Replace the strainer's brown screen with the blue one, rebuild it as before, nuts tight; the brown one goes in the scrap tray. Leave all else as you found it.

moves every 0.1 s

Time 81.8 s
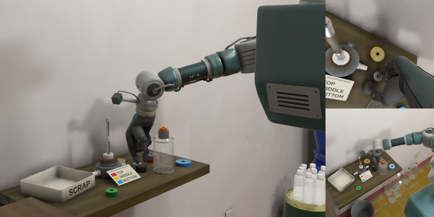C511 R483596551520593468447537576019t515522624i516569625m506543574r490540566l479539560e567522566

R502500506i499506501
R501499503
R500497500i499506501
R500492499
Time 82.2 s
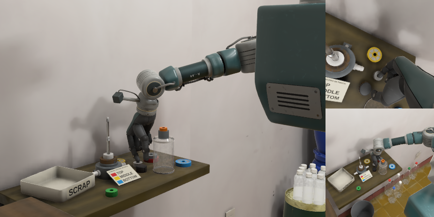C511 R484596553520593468447537576021t515522624i515572625m506543574r490540566l479539560e567521566

R500486499
R500481499i500499500
R501481498i501497499
R500488498
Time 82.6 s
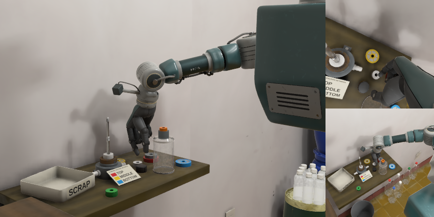C511 R484590553520593469447537576022t515522624i515574626m506543574r490540566l479539560e568518567

R500495499i500498500
hold
hold
R499495500500499502500
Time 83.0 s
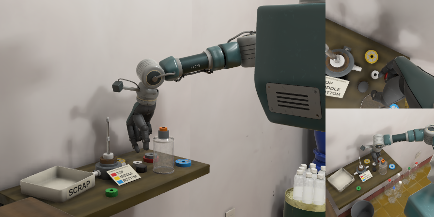C511 R484589553520593468447537576021t515522624i515573626m506543574r490540566l479539560e568518567

R499491501500497504500
R499493502499494507500
R499498502499490511500
R499503503498488513500
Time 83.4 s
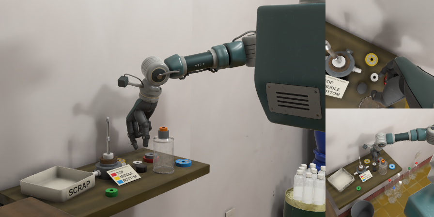C511 R483586554514594469437533571021t515522624i515573626m506543574r490540566l479539560e573518569

R498505504498487514500
R498506504498487514500
R498507504499487515500
R499508503499487515500
